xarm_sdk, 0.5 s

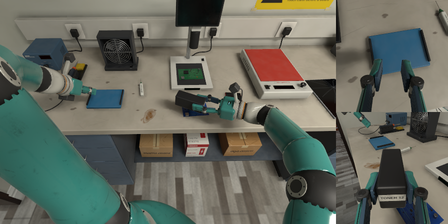R 508 273 99, -34 92 -18, 94 34 0, 39. L 250 618 108, 53 32 -79, 53 -85 1, 30. Camera 115 53 592, 45 43 -78, 69 -72 0
right.set_servo_cartesian([508.2, 273.0, 99.2, -179.0, -79.7, 108.9])
right.set_gripper_position(346)
left.set_servo_cartesian([250.2, 617.9, 108.0, 179.3, -38.0, 32.6])
left.set_gripper_position(268)

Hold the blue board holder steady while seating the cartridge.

right.set_servo_cartesian([508.4, 273.0, 99.4, -179.4, -79.8, 109.3])
right.set_gripper_position(230)
left.set_servo_cartesian([221.3, 646.3, 66.3, 179.7, -38.0, 44.9])
